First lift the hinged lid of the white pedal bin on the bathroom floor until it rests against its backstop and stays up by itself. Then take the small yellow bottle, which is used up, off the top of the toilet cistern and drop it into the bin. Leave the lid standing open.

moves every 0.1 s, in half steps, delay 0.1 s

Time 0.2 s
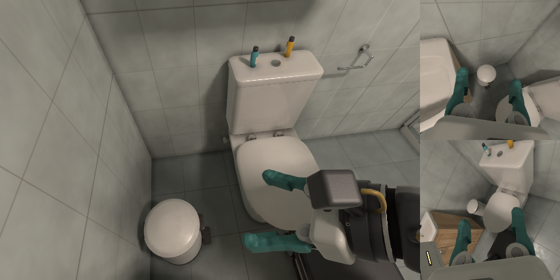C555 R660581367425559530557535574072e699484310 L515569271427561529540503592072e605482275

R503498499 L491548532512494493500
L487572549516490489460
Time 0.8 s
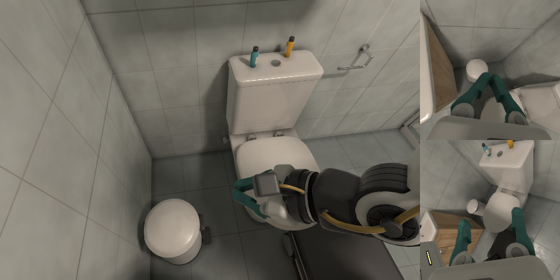C555 R660581367425559530557535574072e699484310 L511590286431565531531488594000e586486278

L492598561499486490500
L492598561495486490500
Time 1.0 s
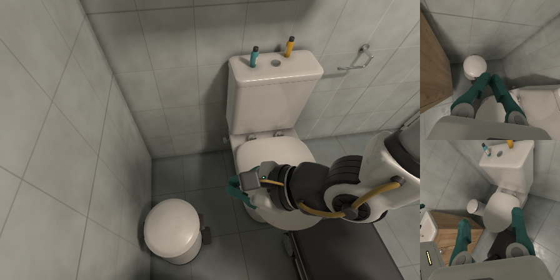C555 R660581367425559530557535574072e699484310 L510600292432568529526485596000e576491282

L492598561491486492500e444572595
L494598561488488497500e463584624
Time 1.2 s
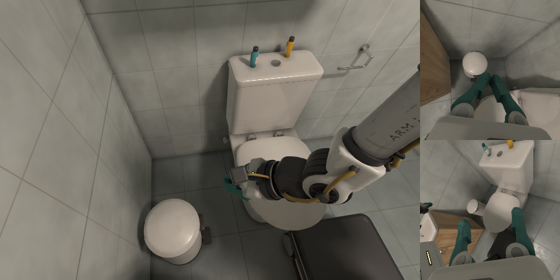C555 R660581367425559530557535574072e699484310 L508611298434571524520486597000e569498288

L495592556486488500500e487592639
L494584553483490504500e510596635
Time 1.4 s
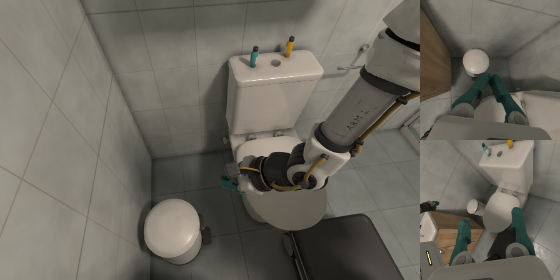C555 R660581367425559530558535574072e699484310 L507621304434573519517490598000e564506300

L496566543485492505500e522584607
L498544529490496505500e527564579
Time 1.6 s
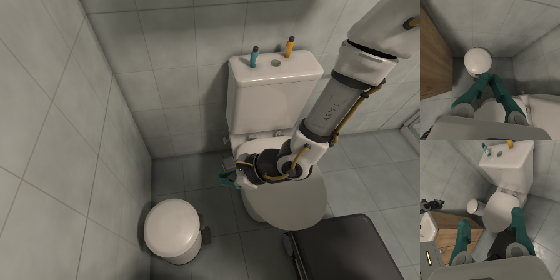C555 R660581368425560530558535574072e699484310 L507630310433573512514496599000e564516313

L500522514493498503500e524538548
hold
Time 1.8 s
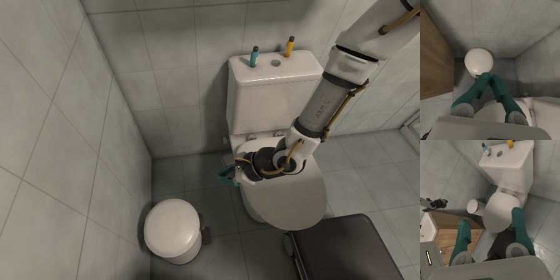C555 R660581368425559530557535574072e699484310 L506634312431572509513499599000e567523321

hold
hold
